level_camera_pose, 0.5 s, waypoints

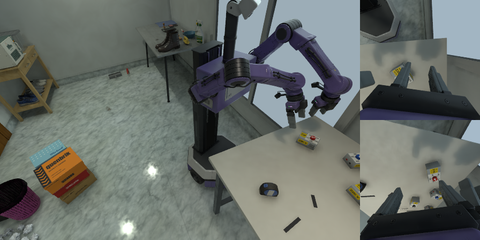R 539 657 652, 28 92 -29, 74 -2 67, 94. L 677 670 716, 12 97 23, 99 -14 9, 47. Base. Camera 831, -6 67 74, 100 9 0
R635664413528592471574498567094 L669668429512597523599486509047 B500500500

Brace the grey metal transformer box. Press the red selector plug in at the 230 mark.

R649680418547574453571499570094 L664675405522590538593493463038
